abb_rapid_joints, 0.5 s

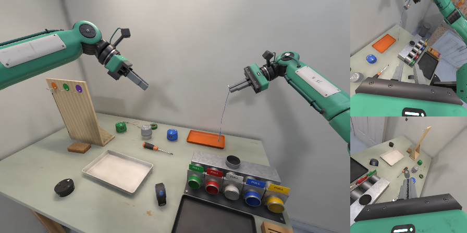R joints 96 33 -65 51 -50 87 -100, 759 -200 405, 6 87 -50, 77 28 58, 3. L joints 122 44 -97 84 141 -72 -34, 628 149 449, 10 -72 -69, -97 -22 9, 29. Torso joints 557. Base. Head 4 27. Camera 148 6 577, 89 6 -46, 7 -100 0
T_ROB_R: MoveAbsJ [95.9,33.4,-65.0,51.5,-49.6,86.6,-100.4], vmax, fine, tool0;
T_ROB_R: g_MoveTo 2.6;
T_ROB_L: MoveAbsJ [122.0,44.4,-96.9,83.7,141.4,-71.6,-33.9], vmax, fine, tool0;
T_ROB_L: g_MoveTo 28.5;
Set_torso [556.6];
Set_base [0.0,0.0,0.0];
Set_head [4.0,27.1];

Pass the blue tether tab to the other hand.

T_ROB_R: MoveAbsJ [93.7,32.5,-64.7,66.2,-42.7,67.9,-76.7], vmax, fine, tool0;
T_ROB_R: g_MoveTo 0.2;
T_ROB_L: MoveAbsJ [116.2,34.0,-88.5,73.8,142.4,-64.6,-50.3], vmax, fine, tool0;
Set_base [0.0,0.1,0.0];
